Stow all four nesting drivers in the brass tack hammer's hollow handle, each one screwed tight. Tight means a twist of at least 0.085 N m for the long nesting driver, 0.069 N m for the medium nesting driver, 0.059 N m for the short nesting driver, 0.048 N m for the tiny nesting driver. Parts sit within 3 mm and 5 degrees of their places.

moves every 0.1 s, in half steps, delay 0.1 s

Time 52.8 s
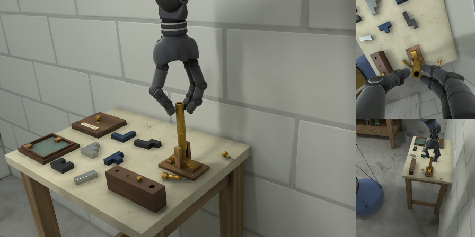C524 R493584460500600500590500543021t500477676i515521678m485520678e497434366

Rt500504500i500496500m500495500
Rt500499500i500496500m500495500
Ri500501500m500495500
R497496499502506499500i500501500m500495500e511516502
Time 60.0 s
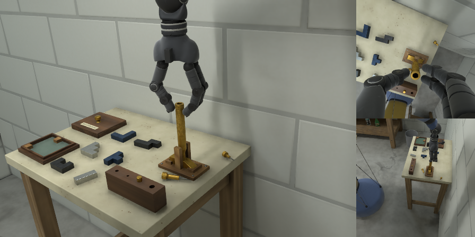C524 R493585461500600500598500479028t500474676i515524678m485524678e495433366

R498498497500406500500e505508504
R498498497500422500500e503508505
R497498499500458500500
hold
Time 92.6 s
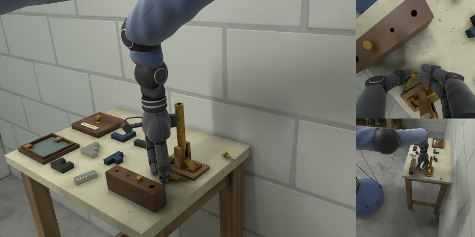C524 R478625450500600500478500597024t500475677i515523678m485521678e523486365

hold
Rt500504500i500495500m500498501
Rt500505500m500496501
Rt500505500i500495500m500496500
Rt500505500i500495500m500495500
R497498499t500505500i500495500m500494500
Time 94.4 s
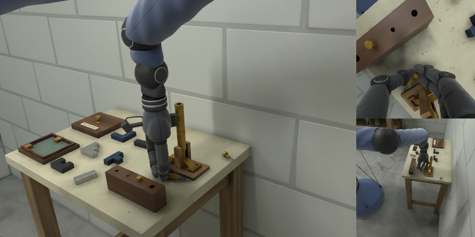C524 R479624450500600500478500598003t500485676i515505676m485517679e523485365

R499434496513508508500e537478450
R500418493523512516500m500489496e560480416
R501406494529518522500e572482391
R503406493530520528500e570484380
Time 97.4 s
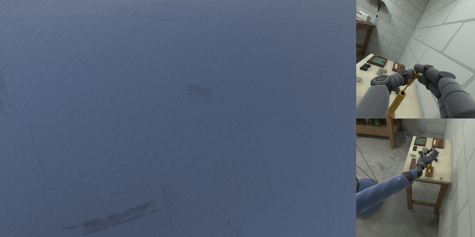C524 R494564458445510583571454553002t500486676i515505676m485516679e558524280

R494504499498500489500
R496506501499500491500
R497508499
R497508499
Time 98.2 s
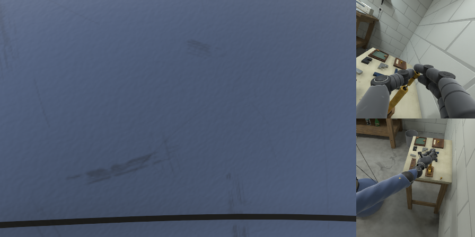C524 R493568458445514582568450554002t500486676i515505676m485516679e558523281

R497506499e499504503
R497508499
R497508499
R497508499
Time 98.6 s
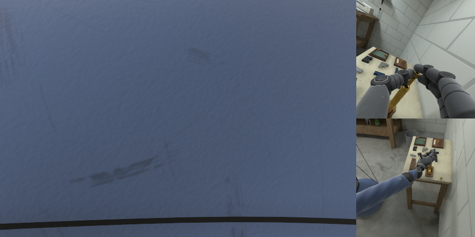C524 R493571458445514582568450554002t500486676i515505676m485516679e558524282

R497508499
R496508498
R496508498
R497508499
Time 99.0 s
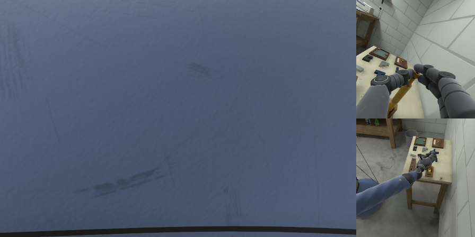C524 R493573458445514582568450554002t500486676i515505676m485516679e558525282

R496508501
R496508501
R497508499
R497508499
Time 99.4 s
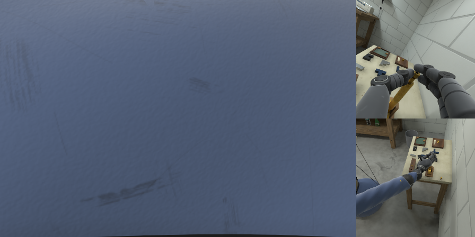C524 R493576458445514582568450554002t500486676i515505676m485516679e557526282

R497506499t500506498m500488495
R497506499
R497508499
R497508499
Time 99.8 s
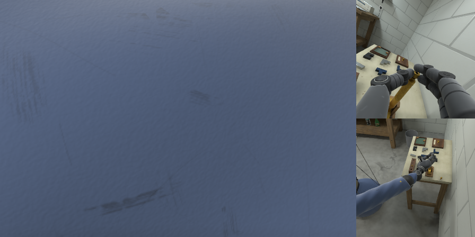C524 R493578458445514582568450554003t500485677i515505676m485515678e557528283

R497508499
R497508499
R497508499e499502503
R496508498e499502503
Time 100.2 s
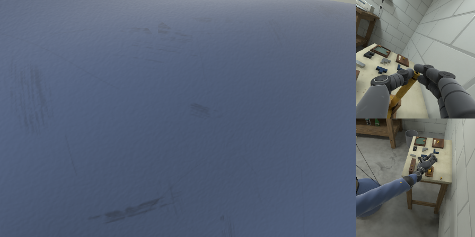C524 R493580458445514582568450554002t500485677i515505676m485516678e557528283

R497496499e499506498
R497494499e499506498
hold
hold
hold
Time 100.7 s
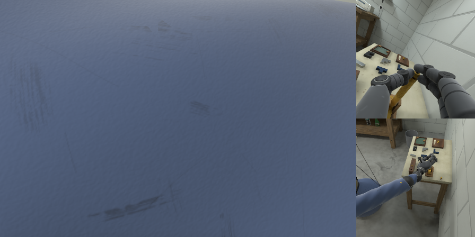C524 R493580458445514582568450554002t500485677i515505676m485516678e557529283

hold
Rm500489496
Rt500495503i500511505m500501501
Rt500471508i500533509m500528507
Rt500445506i500556509m500547506
Rt500435498i500563502m500564499
R497498499t500453493i500545496m500539496
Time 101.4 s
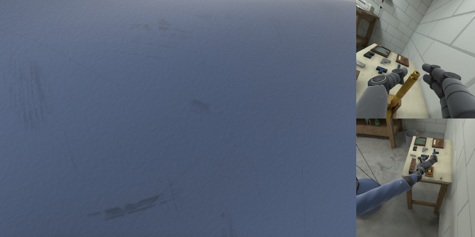C524 R493580458445514582568450554080t500445685i515547687m485550686e557529283

Rt500475493i500527494m500528493
Rt500490496i500518494m500515495
hold
R497496499499500496500t500502499i500502497m500499498
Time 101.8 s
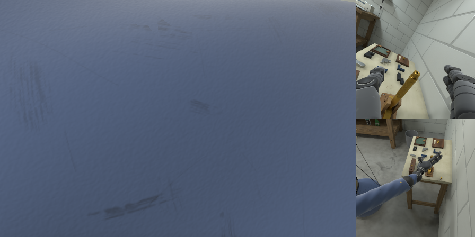C524 R493580458445514582568450554152t500410677i515586680m485588679e557529283

R497488499500496471500t500511500i500490499m500489500e503484498
R497480499502488444500t500511500i500490499m500489500e507458503
R497480499502480427500t500511499i500490499m500489499e505460511
R498484501505474416500t500507499i500490499m500489499e503458527
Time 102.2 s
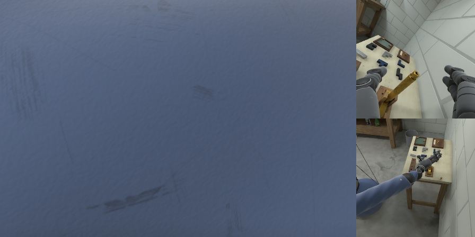C524 R493578458446528579547432556135t500420677i515578678m485578679e558522284

R500490500505468416500t500506500i500489500m500489500
R501486502503462417500t500506500i500488500m500487500
R499486503503456420500t500507500i500488500m500487500
R499488503502450422500t500508500i500488500m500488500e489396571
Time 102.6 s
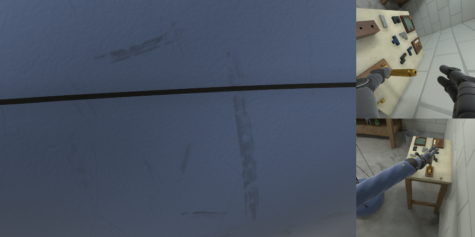C524 R494577457454556569482418555112t500429677i515564678m485563678e558506294

R499488503499444425500t500508500i500488500m500488500e482388579
R498486504498440427500t500508500i500488500m500488497e474392584
R496490505497436433500t500509500i500488495m500488493e463400593
R497488507495432437500t500510500i500488490m500487487e455398596
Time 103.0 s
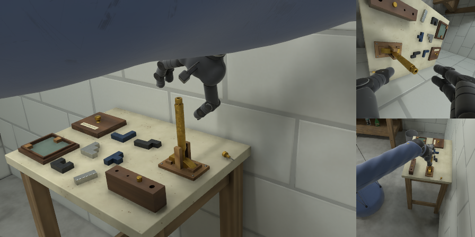C524 R495576457464578552423444530087t500438677i515550678m485547676e552483311

R495492508492428441500t500510499i500486483m500487485e446402600
R495492508490424444500t500510499i500489487m500489490e437406601
R494494509491420449500t500512491i500490492m500490495e430410598
R494494509489416454500t500512486i500491498e421414599
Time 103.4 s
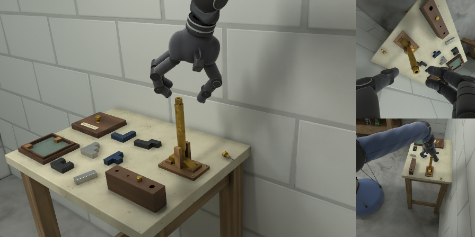C524 R495575458477592532404484478058t500451676i515533661m485531661e540462331

R494496509487414458500t500512485i500495500m500495500
R492496510486410464500t500510490i500496500m500497500
R491498508485408469500t500508495e406438590
R493500507485406474500t500506499e404442584
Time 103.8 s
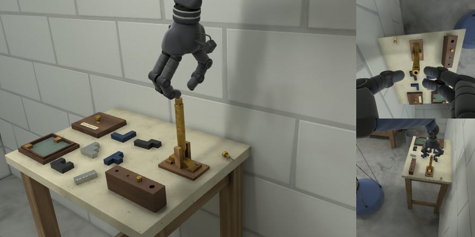C524 R494575460490599512438504422036t500467659i515526660m485525660e521446350

R492500505487404480500t500505500e411454572
R492500505490402485500t500498501i500498500m500499500e421462558
R493502504495398492500t500503500i500499500m500500499e436468541
R494502502499396496500m500500499
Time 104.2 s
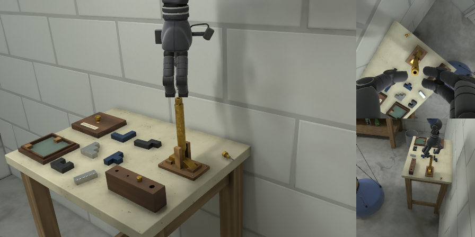C524 R493576461499600500509500400031t500470659i515524660m485524660e504436361

R493504500501396497500i500501500m500501500
R493504500501398497500m500500501
R493504500500400500500
R493504497500404500500e473490513
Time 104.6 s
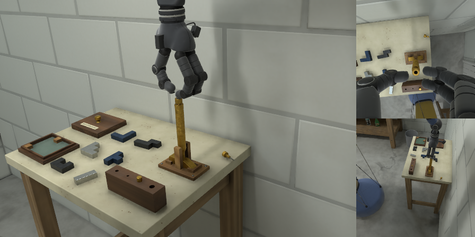C524 R492578461500600500578499438028t500474659i515525660m485525660e495430365

R496506498502406499500e491502508
R498506497500408500500e503510505
R498508497500420500500e513518506
R498512497500442500500e525530503
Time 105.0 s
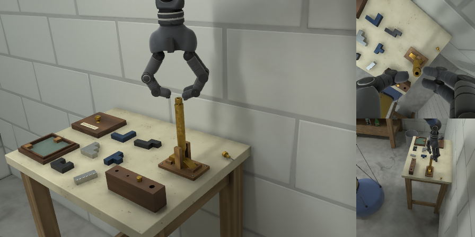C524 R492579461500600500600500497028t500474659i515525660m485524660e493429365

R498510497500466500500e527530501
R497504499500486500500e516520502
hold
hold
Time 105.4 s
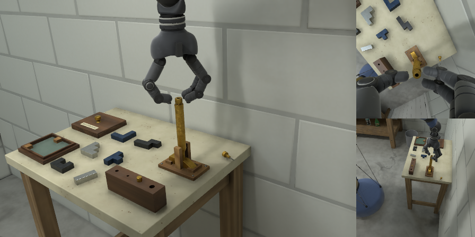C524 R492582461500600500596500527028t500474659i515525660m485524660e498433365

hold
R497498502t500505500i500495500m500495500e506514506
R495500503e510520505
R495500503i500495500m500494500e508518505
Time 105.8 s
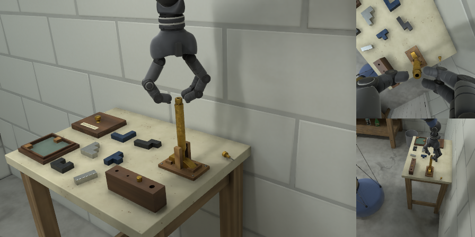C524 R492582461500600500596500527023t500476659i515523660m485522660e499434365

Rt500503500i500495500m500494500
Rt500503500i500495500m500495500
Rt500503500i500495500m500494500
Rt500504500i500495500m500500499
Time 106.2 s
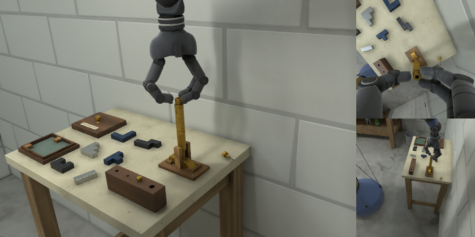C524 R492582461500600500596500527013t500481659i515517660m485516661e499435365

Rt500504500i500495500
R497498499500504500500t500499500i500495500
R497498499500512500500i500495500
R497498499500524500500i500495500
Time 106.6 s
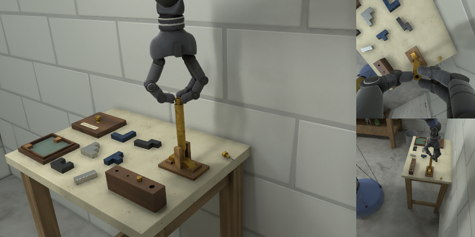C524 R492582461500600500597500524009t500482659i515511660m485517660e499435365

R496498501500540500500t500504498i500498498m500498499
R497498502500566500500t500508497i500498497m500495498
R497498502500590500500t500510495i500496496m500493497
R498498501500600500500i500495497m500492496
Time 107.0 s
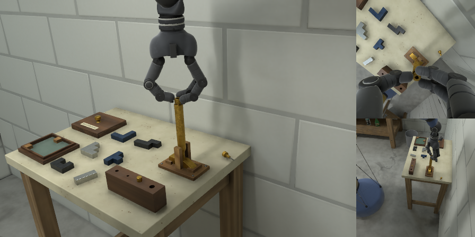C524 R492582462500600500599500483005t500485658i515508658m485517660e505441363

R498498501500602500500t500508495m500490495
R498498501500604500500t500509495i500496498m500489494e525542503
R498498501500604500500i500497499
R498498501500602500500t500510495i500496499m500487494
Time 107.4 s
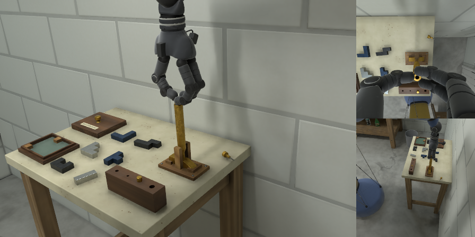C524 R492582462500600500557500418003t500486657i515506657m485517660e512449362

R500498500498602501500
R500500500498600501500t500510494m500486493e519542504
R498500501500598500500
R497500499499598498500
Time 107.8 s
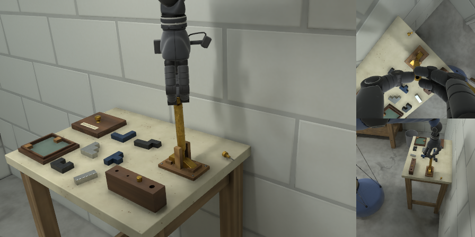C524 R493582462499600500482500402002t500487658i515505657m485518661e518457361

R499500498499598498500
R499500498500598500500t500510494i500497500m500485492e514536500
R498500497500596500500
R498500497500598500500
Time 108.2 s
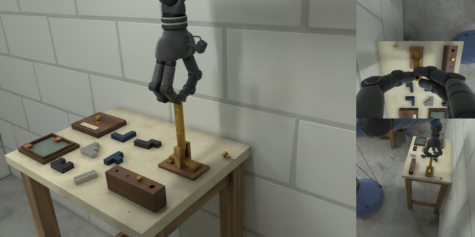C524 R493582462500600500419500441002t500486658i515505657m485517661e522465360

R496500498500598500500
R496502498498596501500e508532505
R496502498498594501500
R496502498500594500500
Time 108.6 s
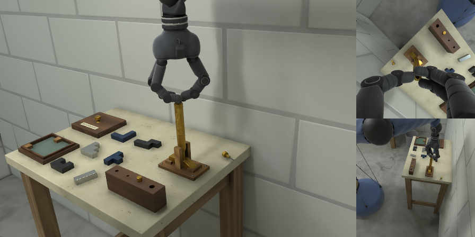C524 R493582461499600500401499512002t500486658i515505658m485517661e525471359

R496502498500594500500
R496502498500592500500t500511494i500498501m500484491e505528504
R494500499498592501500
R494500499498592501500
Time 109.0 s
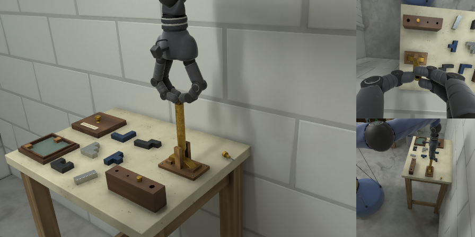C524 R493582461500600501434499575002t500486658i515505658m485517661e527477359

R496502501499590498500e500524507
R496502501499588498500e499516506
R494502499500586500500e499508503
R494502499500584500500e498504504
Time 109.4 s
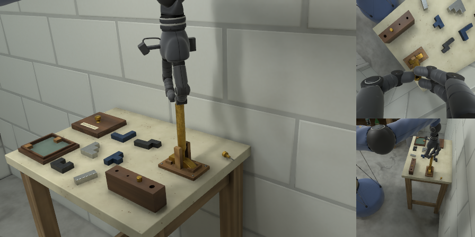C524 R492582461500600500497500600002t500486658i515505658m485517661e527480359

R497502499500574500500e495490503
R497502499500542500500i500499501m500484489
hold
hold
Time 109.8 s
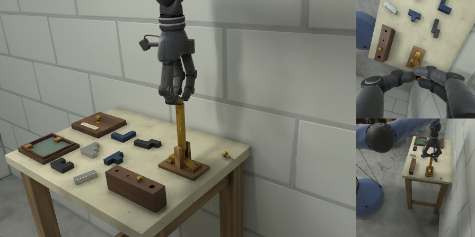C524 R492582461500600500540500592002t500486658i515505658m485517661e526478359

R497498499500500500500
hold
R497498499
Ri500500502m500483489
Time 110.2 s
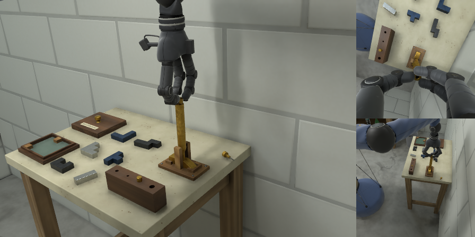C524 R492582461500600500540500592002t500486658i515505658m485517661e526478359

hold
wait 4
R497500499500496500500t500507496i500500501m500489493e497496502
R499500498500484500500t500501499i500500501m500498499e494482502
R501502497500454500500t500499500i500501500m500501500e491470501
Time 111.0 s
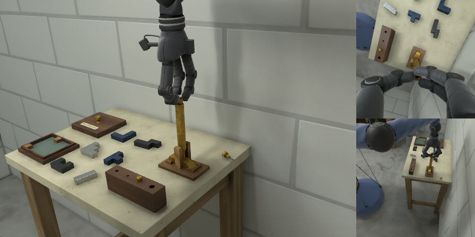C524 R492582461500600500537500593002t500486658i515505658m485517661e526477359

R501502497500426500500t500497500i500503500m500503500
R501500497500414500500t500496500i500504500m500504500e491478504
R502500499500408500500t500493501i500510501m500506500
R500498500500404500500t500493500i500514501m500506499e487476506
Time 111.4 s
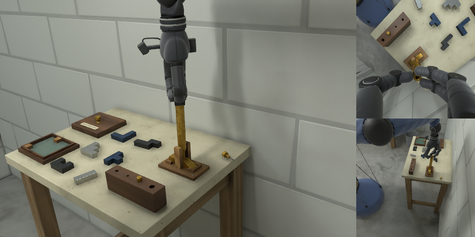C524 R492582461500600500473500596011t500481658i515509658m485521661e524469359

R500498500502406499500t500496500i500516502m500502499
R498496501502406499500t500499500i500510502m500497499e485476507
R498496501500412500500i500503501
R498496501500418500500i500498501e482476509
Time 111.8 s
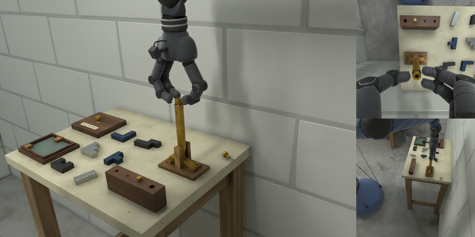C524 R493582461499600500416500555022t500478659i515523660m485522660e521462360

R499496503502416499500e488486508
R497496502502410499500
R498496501500404500500
R497496502499402498500
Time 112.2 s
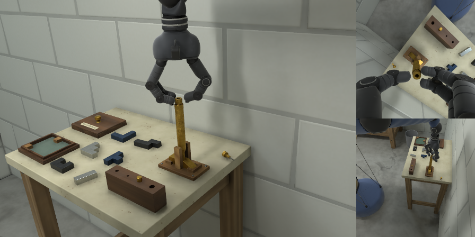C524 R493582461499600500401499488020t500478659i515521660m485520660e518457360

R495498503502402499500e474470512
R495496503502402499500
R496496501500402500500
R496496501500402500500
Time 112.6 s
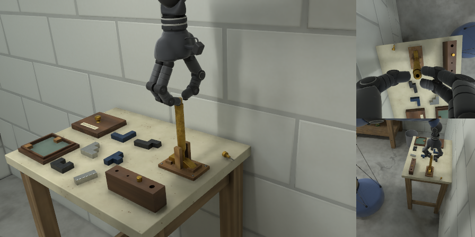C524 R493582462500600500437499423020t500478659i515520660m485520660e512449362

R496498501502398499500e469468511
R493496500502396499500
R492496498500398500500
R494496499500398500500
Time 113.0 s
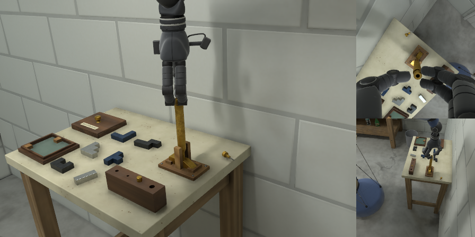C524 R492582462500600499511499401020t500478659i515520660m485520660e505441364

R494498499502396499500e461468513
R496496498502398499500
R493496497500402500500
R496496498500406500500
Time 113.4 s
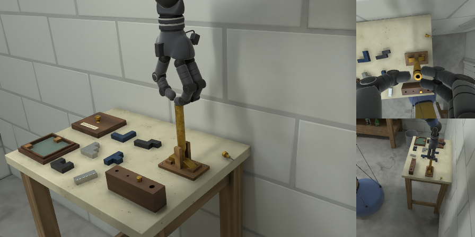C524 R492582462500600500578500438020t500478659i515520660m485520660e496433366

R498496497500408500500e485492507
R497496495500406500500e501504502
R498500497500406500500e504508502
R498498497500410500500e504508502
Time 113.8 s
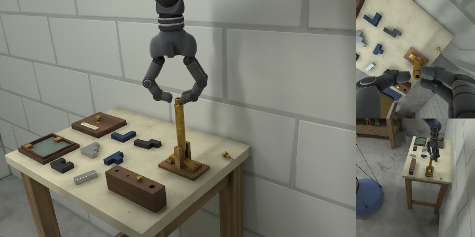C524 R492582461500600500600500497020t500478659i515520660m485520660e494431366

R496496498500426500500e504506502
R496498498500460500500
hold
hold
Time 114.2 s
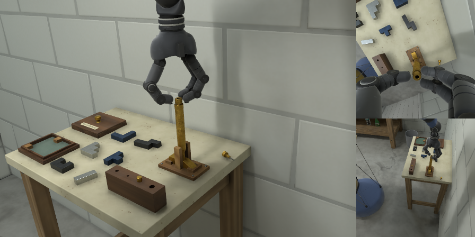C524 R492582461500600500592500540020t500478659i515520660m485520660e494431366

Rt500502500i500497500m500498500e510514501
Rt500504500i500494500m500495500
R498498497t500504500e513514501
Rt500504500i500494500m500495500
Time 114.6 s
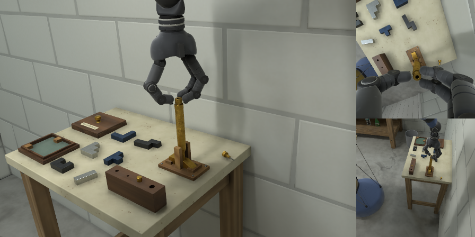C524 R492582461500600500592500540013t500481659i515516661m485517660e495432366

Rt500504500i500494500m500495500
Rt500504500i500498500m500495500
R496496501500504500500t500500498i500498498m500499499
R496498501500510500500t500504496i500495496m500496497
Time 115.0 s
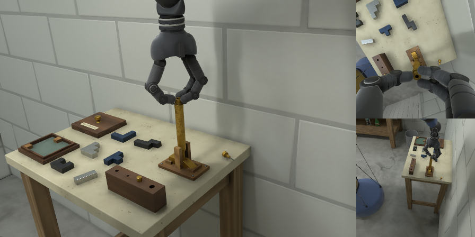C524 R492582461500600500592500538008t500483659i515513661m485514661e496432365

R496498501502524499500t500507495i500493496m500494496
R497496502502540499500
R498496501500568500500t500507497i500494498m500493497
R497496502500594500500t500508496i500493497m500491496
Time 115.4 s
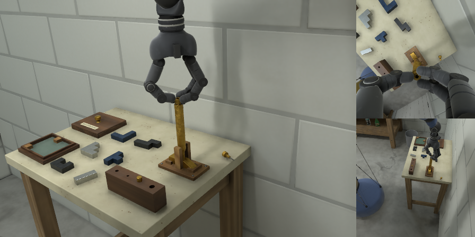C524 R492582461500600500600500506005t500485657i515511659m485514660e500436364

R498498501500604500500t500509495i500492496
R498498504500602500500t500509495
R498498504500602500500t500510495i500491496m500489495e528544503
R498498501500602500500
